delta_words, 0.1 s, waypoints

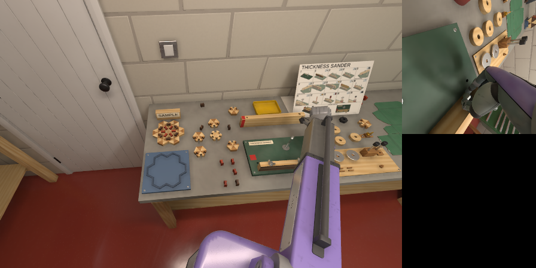R 546 785 453, -29 77 -56, 91 40 7, 0, tips 15 34 121, 16 61 122, 7 34 82, -9 30 75, -17 31 66. Base. Camera 831, 0 80 60, 100 0 0

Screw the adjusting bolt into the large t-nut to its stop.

R left 4 down 1 near 1 tipaway 8 ccw 1 tipright 42 open 1t502512497i502487497m500498495r500499495l501500494 B500500500
